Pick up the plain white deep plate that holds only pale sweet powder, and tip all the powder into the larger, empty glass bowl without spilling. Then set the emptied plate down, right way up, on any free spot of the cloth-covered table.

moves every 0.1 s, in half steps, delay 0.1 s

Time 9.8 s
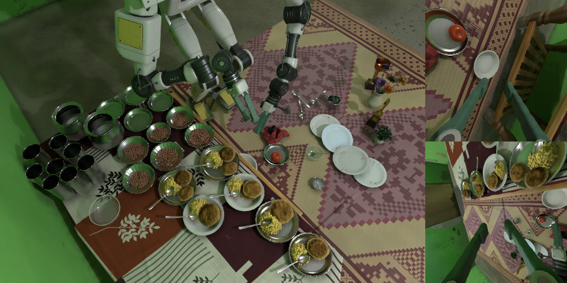C559 R525751423541576449453565559040e418738466 L541845469461576448455435439040e589737565

R502542499e503546493 L500540500e509548504
R502540499e503546493 L502540499e509548504
R500542500e502546492 L500542500e508548502
R500540500e503548493 L500540500e509548504
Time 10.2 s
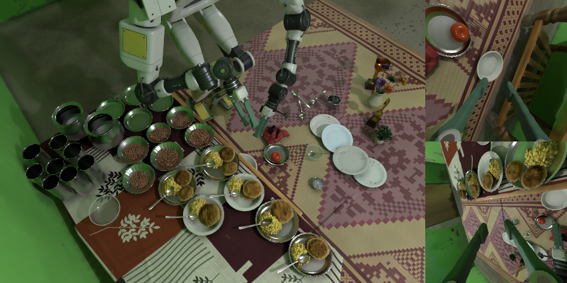C559 R526761423541576449453565559040e419750464 L541855469461576448455435439040e591750566

R500540500e503548493 L500540500e509548504
R500540500e503546493 L502540499e508548502
R500540500e502544492 L502540499e507546503
R500540500e502544492 L502540499e507546503
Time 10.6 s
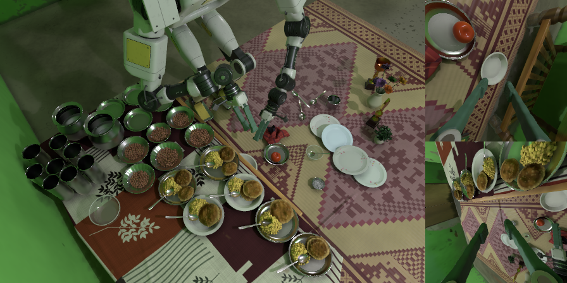C559 R526769423541576449453565559040e419758463 L541863469460576448455435439040e592758566

R500538500e503544493 L500538500e507546503
R500538500e503542493 L499538498e507544503
R500538500e502540492 L502540499e506542501
R502538499e499538491 L502538499e506540501
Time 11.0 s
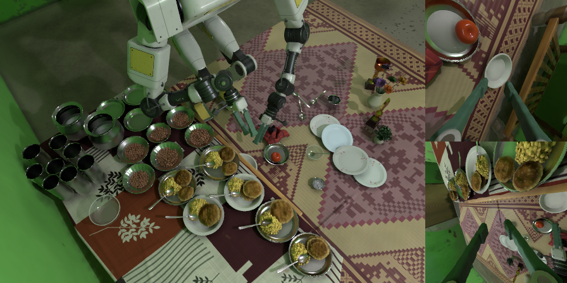C559 R525779423541576449453565559040e420769461 L541873469460576448455435439040e594770567

R502538499e499536491 L501536497e504538500
R500534500e501536494 L499534498e503538501
R500526500e503536501 L499526498e505534504
R500516500e504524502 L500518500e503522505
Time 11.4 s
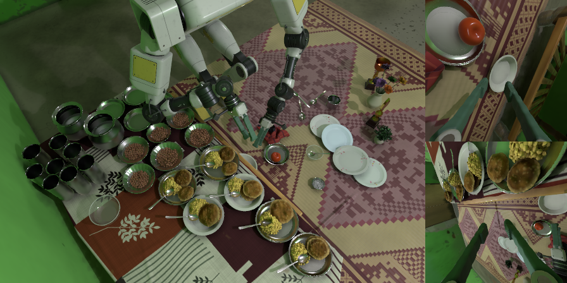C559 R526786423541576449453565559040e420775459 L542879468460576448455435439040e595776567

R499508503e501508502
Re497500499
R500502500
hold
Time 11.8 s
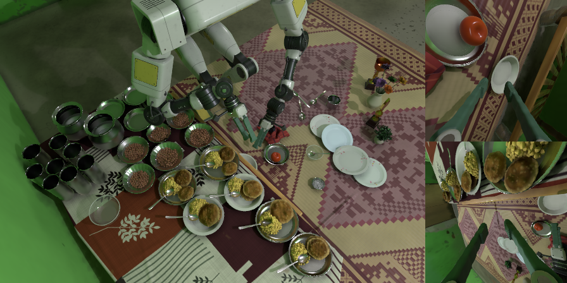C559 R526788423541576449453565559040e420778460 L542881468460576448455435439040e595779567

hold
L491518494499502498497
L481538486499504498495
L473550479500504500500
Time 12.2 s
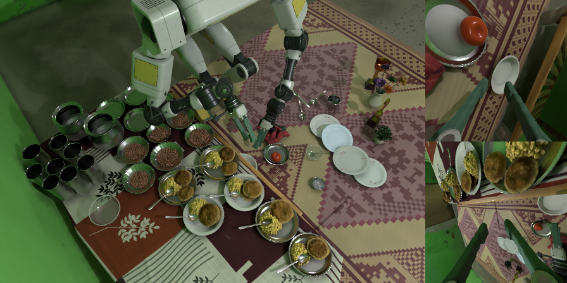C559 R526788423541576449453565559040e420778460 L541883468461576448454435440040e594779566

L470552479500504500494
L472548478500504500500
L479542478502502499496
L483534480
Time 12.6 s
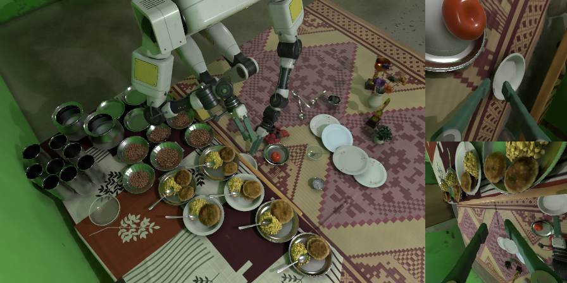C559 R526788423540576449453565559040e421778460 L535894463458575449452434442029e584781554

L485528481499500498493
L488524484
L490520488502500499495
L495512492
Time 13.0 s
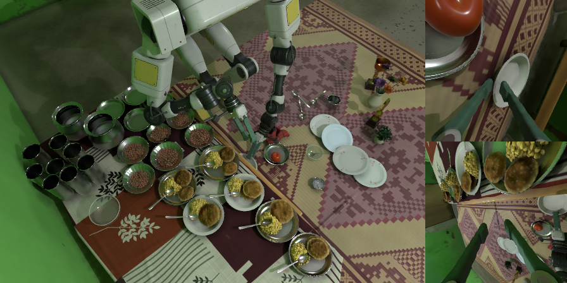C559 R526788423540576449453565559040e421778460 L531901459458575449452434442016e572779541

L497508495
hold
hold
hold
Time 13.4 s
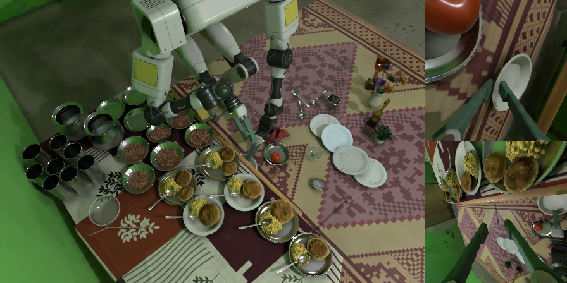C559 R526788423541576449453565559040e421778460 L531902458459576449452435442013e570779538

L498500501500500500486
hold
L500500500
hold
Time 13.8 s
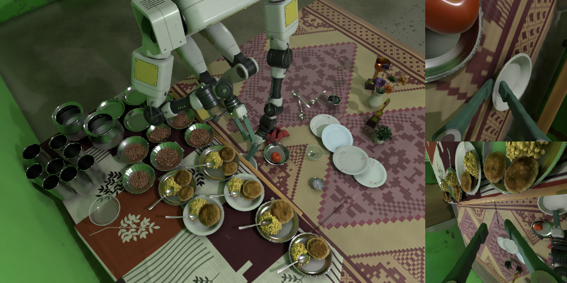C559 R526788423541576449453565559040e420778460 L530902458459576449452435442011e570779538

hold
hold
hold
hold
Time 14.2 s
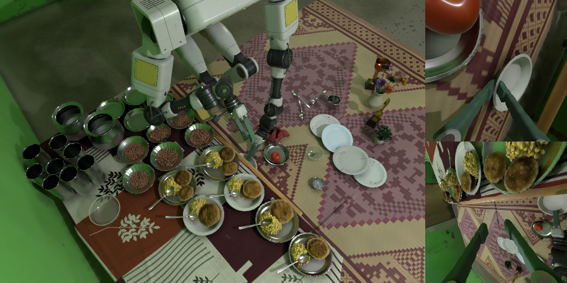C559 R526788423541576449453565559040e420778460 L531902458459576450452435441002e570779538

hold
hold
L507486496497500502500
L513472491493500504500
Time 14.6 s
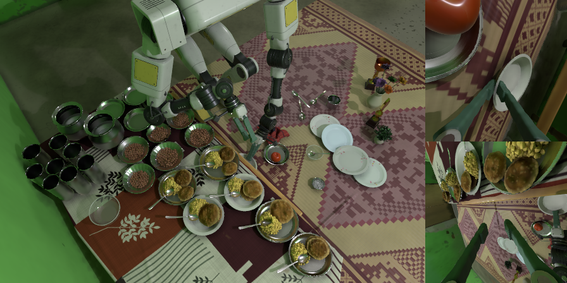C559 R526788423541576449453565559040e420778460 L530902458459576450452435441001e570779538

L520458487490500506500
L523444483489502509500
L529430479489502509500
L536422475491502508500
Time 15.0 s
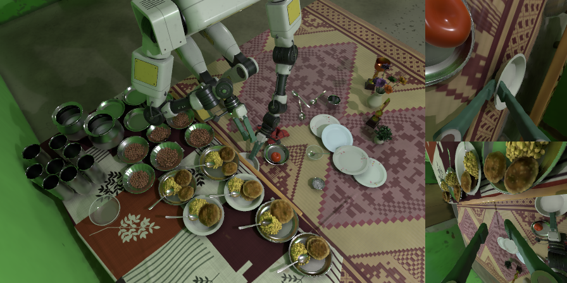C559 R526788423541576449453565559040e420778460 L534894455456572446454430445002e580780545

L537414472494502506500
L538410471496504505500
L539408468
L541408467497504502500
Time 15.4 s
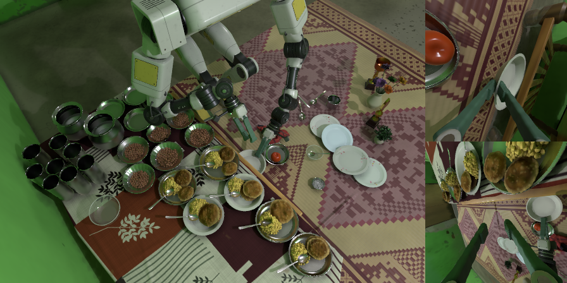C559 R526788423541576449453565559040e420778460 L542876450453568444455427448002e594777552

L539410468498506501500
L542410469499506503500
L539410468
L539410468498504501500
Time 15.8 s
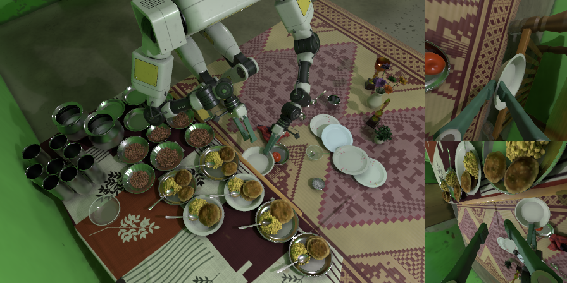C559 R526788423541576449453565559040e420778460 L552854442451568446454427450002e608769551

L541412467498504501500
L541414467499504503500
L537420469499504503500
L532428475498504501500
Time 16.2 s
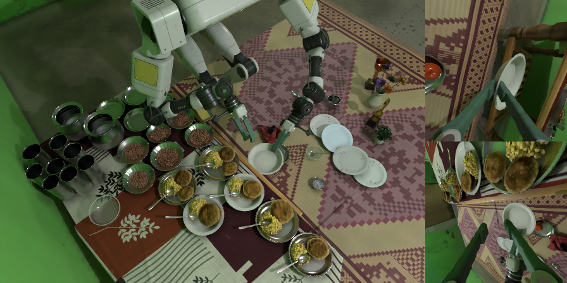C559 R526788423541576449453565559040e420778460 L561835435449568447453427451002e617762546

L527440478498504501500
L523454483
L512474490
hold
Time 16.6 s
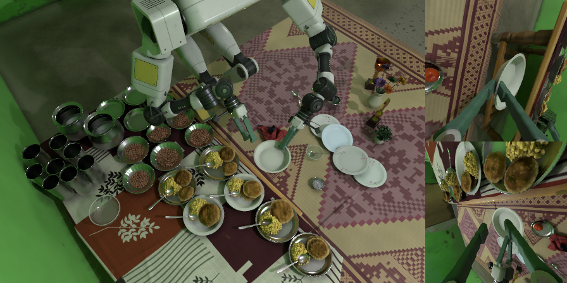C559 R526788423541576449453565559040e420778460 L566824431448568448451427453002e621758543

hold
hold
hold
hold
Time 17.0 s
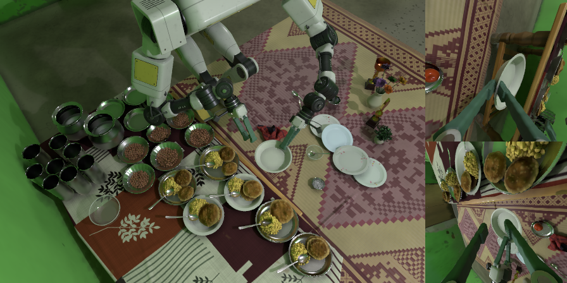C559 R526788423541576449453565559040e421778460 L566824431448568448452426453002e621758543

R500496500 L500496500
R500486500499500498500e502492511 L500484500e498488501
R498470501e502480515 L500468500498500501500e497474502
R498454501e508472521 L500452500e497462502
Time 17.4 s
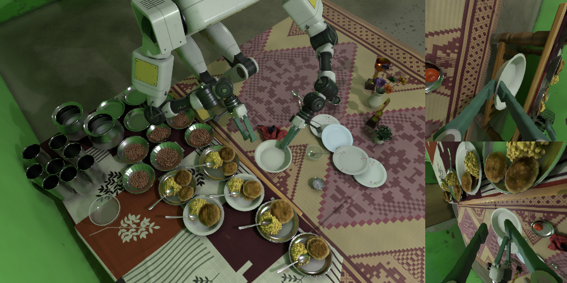C559 R526786423541575449453566559040e421777462 L566821431448568448452426453002e620755543

R500444500e517472527 L500442500e498456504
R502444499e516468521 L502444499498500501500e497454502
R500450500e510464515 L500450500e496454500
R499458498e503460508 L500456500e494454502
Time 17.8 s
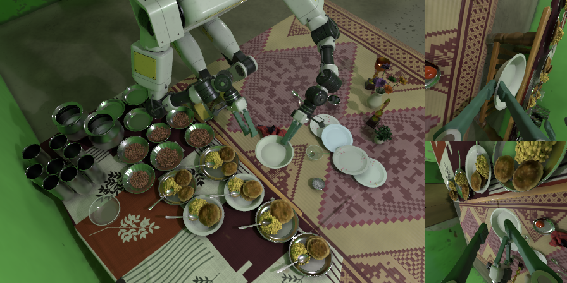C559 R526774423541575449453566559040e424770467 L566810431448567448452426453002e620745544

R500458500e501458509 L500456500e491454501
R500460500e498456508 L500460500e489454502
R500460500e498454508 L500460500e491452501
R500464500e494454506 L500464500e488452500
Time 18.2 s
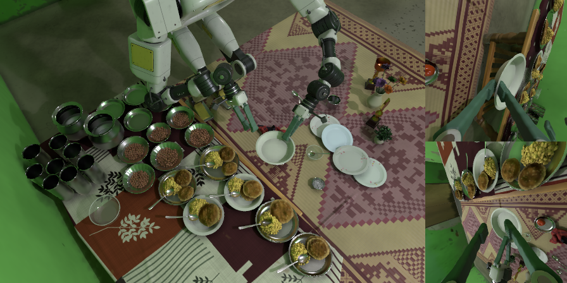C559 R526766423541575449453566559040e424763469 L566802431448567448452426453002e618737544

R500474500e487450499 L500474500e486456500
Re489470498 L498490501e487476499
R500500500 L499500503
hold
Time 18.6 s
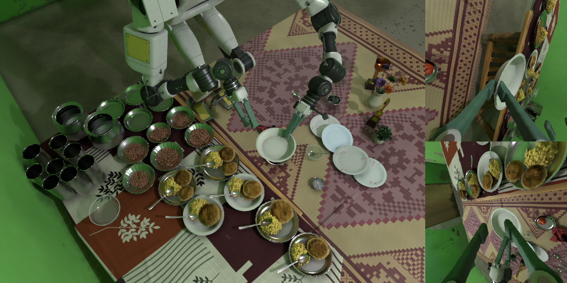C559 R525761423541575448453566559040e422754469 L566797431448567448452426453002e615729543

hold
hold
hold
hold
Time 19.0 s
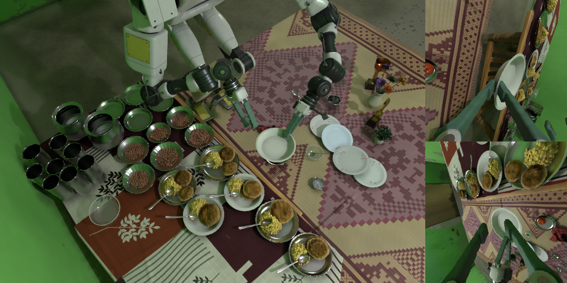C559 R526761423541575449453566559040e423754469 L566797431448567448452426453002e616729544

hold
hold
hold
L498484489
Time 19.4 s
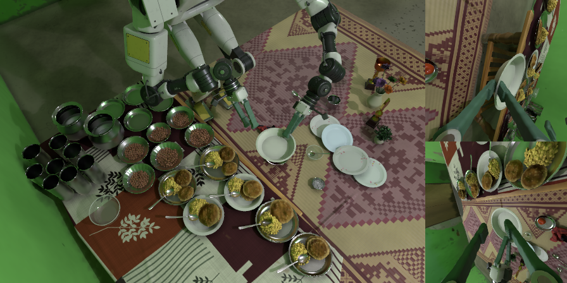C559 R526761423541575449453566559040e423754469 L566797431448567448452426453002e616729544

L497468476499502503500
L492454465499504503500
L490448459499504503500
L488444451498504504500
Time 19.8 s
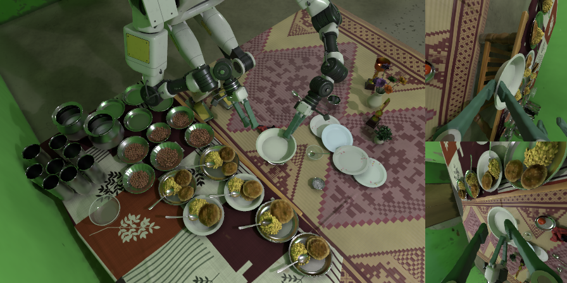C559 R526761423541575449453566559040e423754469 L565790425446567449452426454002e615725536

L486444445498504504500
L483452444498506504500
L482460450
R500500500 L485470458497504502500
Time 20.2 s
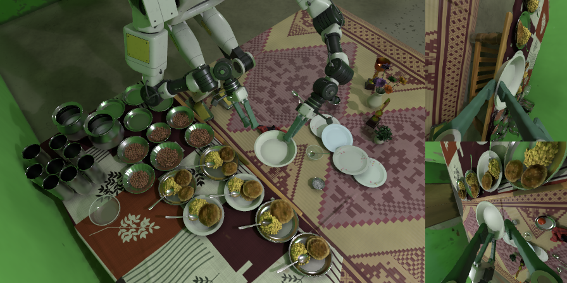C559 R526761423541575449453566559040e423754469 L562780415443565450452424456002e613719527

L487478465
L493488481498502501500
hold
hold
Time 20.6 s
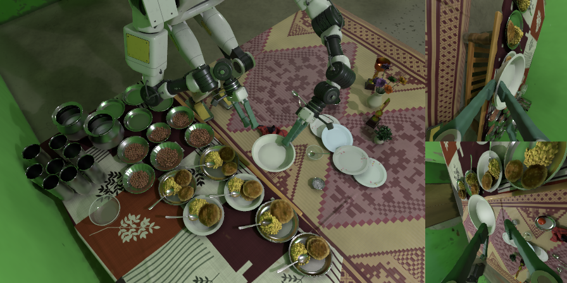C559 R526761423541575449453566559040e423754469 L559776408441564451451424458002e610715519

L500498500
hold
hold
hold
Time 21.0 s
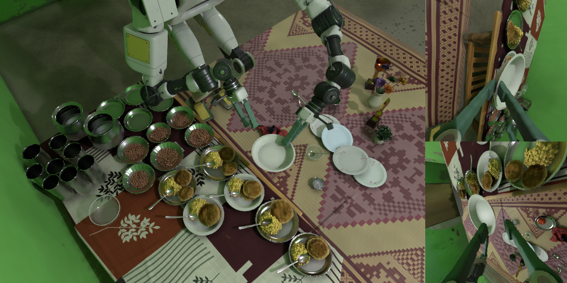C559 R526761423541575449453566559040e423754469 L559776408441564451451424458002e610715519

hold
hold
R514518481501500502496
R530536465501500502489
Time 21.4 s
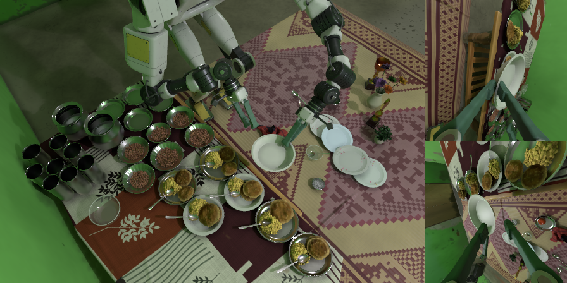C559 R526761423541575449453566559040e423754469 L559776408441564451451424458002e610715519

R535546459 L502498499499500503500
R530546462500498500485 L500498500
R522538472
R518532479499500498494
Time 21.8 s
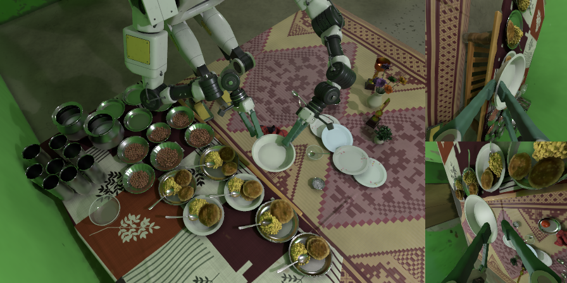C559 R532770415540576449453565559025e424750459 L559776408441564451452423458002e610715519

R514524484
R509518487500500500495
R507514496
R504506495
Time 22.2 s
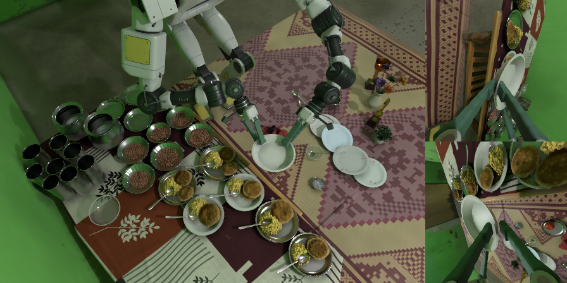C559 R535776411540576448453565559014e423746451 L559776408441564451452423458002e610715519

hold
R500502500
hold
R500500500500500500486
